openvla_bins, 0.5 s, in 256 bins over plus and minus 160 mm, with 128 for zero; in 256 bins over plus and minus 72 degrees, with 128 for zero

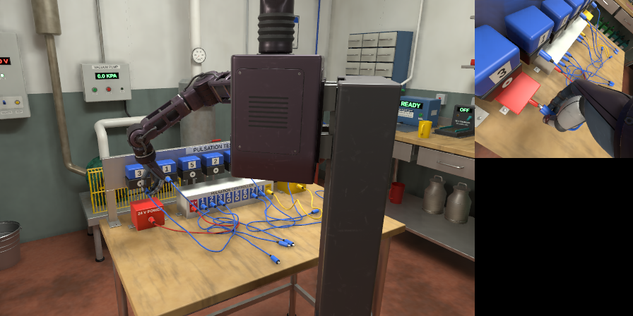R -297 108 1145, -39 90 19, 80 23 55, 9, tips 14 27 105, 17 48 106, 4 48 105, -11 43 102, -23 43 92. Base. Camera 1414, 0 -96 -28

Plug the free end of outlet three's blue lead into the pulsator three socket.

118 123 147 128 124 127 0 128 128 128 128 128 128 128 128 128 128 128 128 128 128 128 128 128 128
